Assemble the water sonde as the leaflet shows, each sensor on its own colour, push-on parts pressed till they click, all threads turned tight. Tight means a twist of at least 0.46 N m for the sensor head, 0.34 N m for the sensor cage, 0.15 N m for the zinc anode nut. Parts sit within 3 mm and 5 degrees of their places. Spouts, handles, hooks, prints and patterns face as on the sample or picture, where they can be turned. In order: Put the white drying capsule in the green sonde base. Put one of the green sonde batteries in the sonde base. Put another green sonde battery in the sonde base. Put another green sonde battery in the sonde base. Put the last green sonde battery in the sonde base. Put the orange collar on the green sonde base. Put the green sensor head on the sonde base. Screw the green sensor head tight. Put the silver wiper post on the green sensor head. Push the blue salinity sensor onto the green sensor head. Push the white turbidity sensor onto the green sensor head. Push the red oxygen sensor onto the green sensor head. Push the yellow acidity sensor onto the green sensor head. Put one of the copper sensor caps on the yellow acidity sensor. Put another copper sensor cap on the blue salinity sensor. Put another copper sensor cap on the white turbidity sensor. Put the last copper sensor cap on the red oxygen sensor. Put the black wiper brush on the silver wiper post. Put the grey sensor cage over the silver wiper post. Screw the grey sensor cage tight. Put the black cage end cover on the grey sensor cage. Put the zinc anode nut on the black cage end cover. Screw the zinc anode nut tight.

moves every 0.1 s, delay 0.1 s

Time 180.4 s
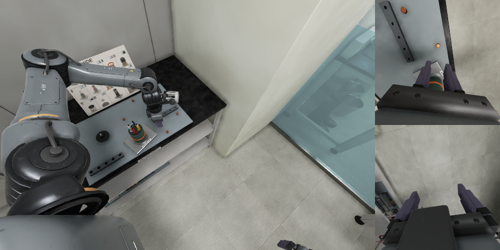C559 R605702214500600500559500419094e525655171 L464684358501600499522499402032e400577339 E555559

L516539505
L509534503500499500500
L504526502
L502518501
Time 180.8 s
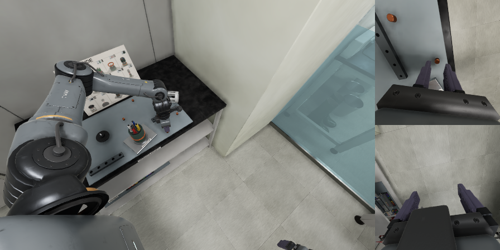C559 R605702214500600500559500419094e525655171 L470700360500600499523499403032e410589342 E555559

L501510500
L500503500
hold
hold
L499509500
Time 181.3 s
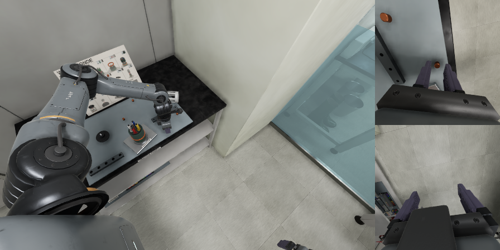C559 R605702214500600500559500419094e525655171 L470704360500600500523500403032e412591342 E555559

L499517500501499500500
L500516499
L500511500500500500468
L500506500
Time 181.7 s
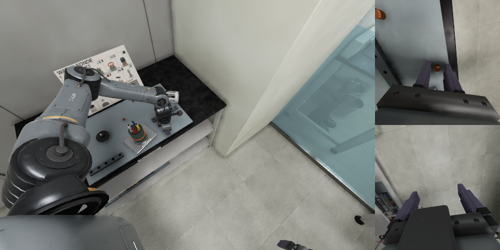C559 R605702214500600500559500419094e525655171 L470709360500600500524500403032e414594342 E555559

L500502500
L500501500
hold
hold
